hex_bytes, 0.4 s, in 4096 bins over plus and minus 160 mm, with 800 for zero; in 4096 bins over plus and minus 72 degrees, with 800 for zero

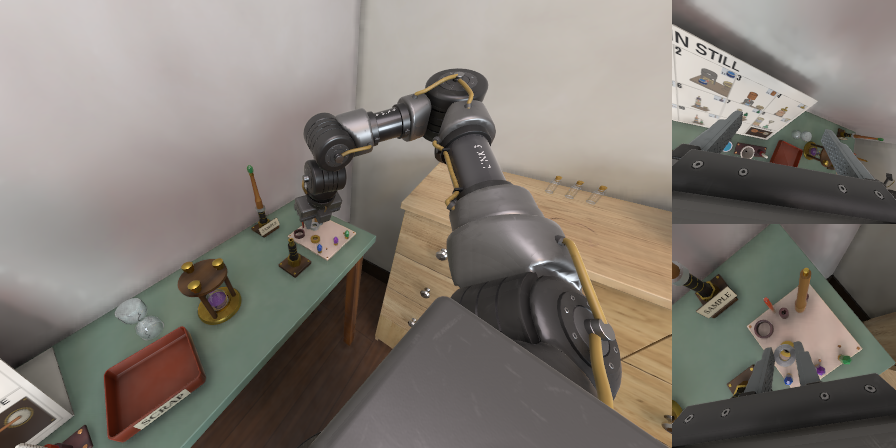R -63 409 507, -19 91 37, 88 0 47, 28. L -551 162 8, -22 78 59, 51 -43 75, 110. Base. Head -42 39. Camera 490, 0 63 77, 100 0 0

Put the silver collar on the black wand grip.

7394E34EE82A8057B4CA0800800800800800800000800800800800800
